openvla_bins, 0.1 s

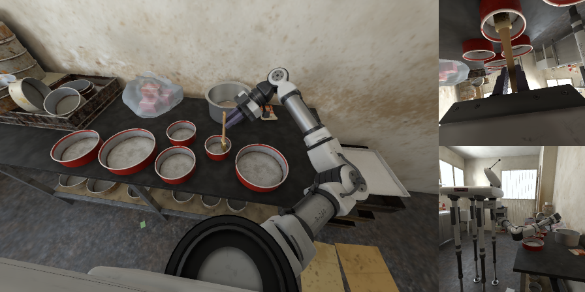R 28 -86 577, -76 60 24, 36 71 -60, 16. Base. Head 8 50. Camera 1326, 0 -64 -77

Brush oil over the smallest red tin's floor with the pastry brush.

128 128 128 128 128 128 28 128 128 128 128 128
